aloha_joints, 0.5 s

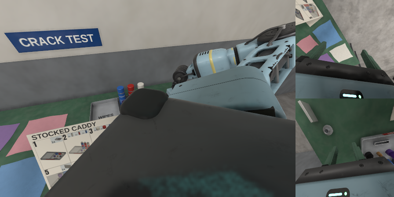R joints 64 125 -88 125 -90 56 -136, 130 -571 174, 1 -1 -100, 68 73 0, 45. L joints 114 35 -76 69 94 -116 37, 525 273 463, 0 0 -100, 0 100 0, 110. Torso joints 513. Base. Head -63 41. Camera 57 -75 645, 34 -67 -66, -89 -45 0
[1.987, 0.603, -1.328, 1.209, 1.647, -2.017, 0.650, 1.00, 1.120, 2.185, -1.543, 2.190, -1.566, 0.986, -2.377, 0.41, 0.513, 0.000, 0.000, 0.000, -1.099, 0.722]

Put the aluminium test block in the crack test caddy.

[1.988, 0.603, -1.328, 1.209, 1.647, -2.018, 0.650, 1.00, 1.123, 2.474, -1.826, 2.254, -1.587, 0.785, -2.745, 0.36, 0.513, 0.000, 0.000, 0.000, -1.097, 0.723]
